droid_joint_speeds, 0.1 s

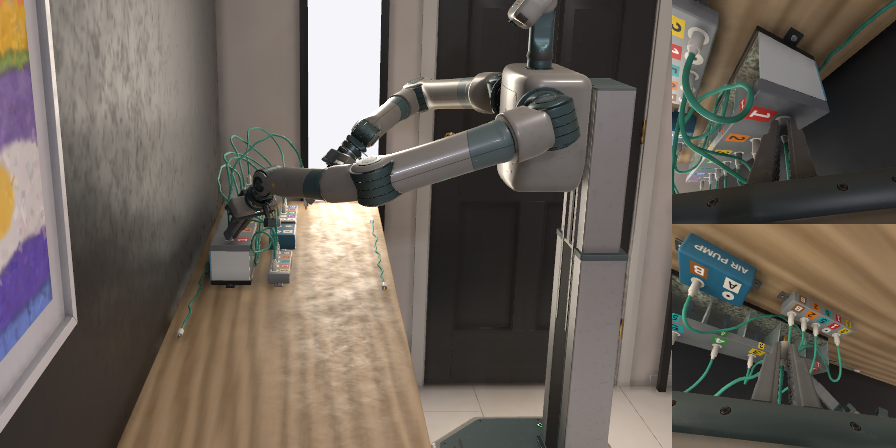R joints 75 64 -95 122 39 -44 53, 641 -265 179, 65 30 -70, -43 91 0, 10. L joints 73 13 -86 60 79 -37 -5, 850 -57 136, 46 -54 -71, 76 64 0, 10. Torso joints 781. Base. Camera 596 2140 827, -1 -96 -29, -100 1 1

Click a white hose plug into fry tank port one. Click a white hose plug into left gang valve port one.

[0.00, 0.00, 0.00, 0.00, 0.00, 0.00, 0.00, 1.00, -0.02, 0.02, 0.01, 0.03, -0.02, 0.04, 0.01, 1.00, 0.001, 0.000, 0.000, 0.00]
